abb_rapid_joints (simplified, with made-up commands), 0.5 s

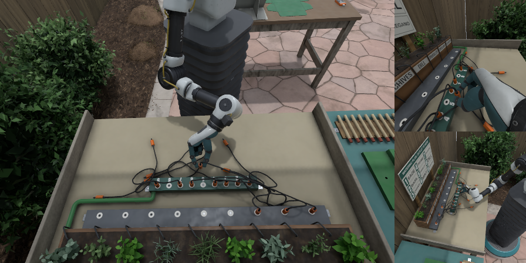R joints -3 22 99 -32 -101 148, 339 -514 100, 44 -50 -75, -75 -67 1, 4, tips 15 33 124, 16 59 126, 6 45 63, -10 43 56, -22 42 51. Torso joints 455. Base. Camera 553 -738 758, -39 41 -83, 76 64 -4
MoveAbsJ [-3.2,21.9,98.6,-32.1,-101.1,147.7], v10, fine, tool0;
g_MoveTo 3.8;
Set_thumb [15.4,33.2,124.3];
Set_index [15.7,58.6,126.1];
Set_middle [6.5,45.4,63.1];
Set_ring [-9.8,43.0,56.3];
Set_little [-21.8,41.7,51.2];
Set_torso [454.8];
Set_base [0.0,0.0,0.0];

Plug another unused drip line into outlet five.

MoveAbsJ [3.0,22.7,86.5,-30.6,-95.3,150.6], v100, fine, tool0;
g_MoveTo 0.0;
Set_thumb [17.0,47.5,119.4];
Set_index [18.3,43.4,120.3];
Set_middle [6.5,44.6,62.7];
Set_ring [-10.0,42.5,56.7];
Set_little [-21.1,40.9,51.8];
Set_base [-0.1,-0.1,0.0];
